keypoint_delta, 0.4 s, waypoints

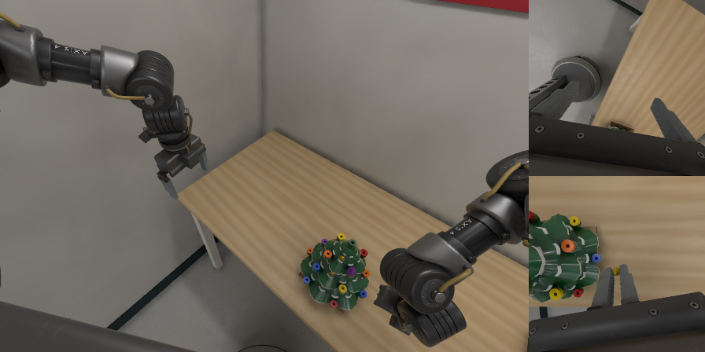R 322 650 149, 18 94 29, 85 0 -53, 11. L -206 477 421, 0 100 0, 52 0 85, 110. Base. Camera 814, 0 74 67, 100 0 0

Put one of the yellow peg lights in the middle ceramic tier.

R419480529473500499473500522 L500500499500500500500499500 B501500500
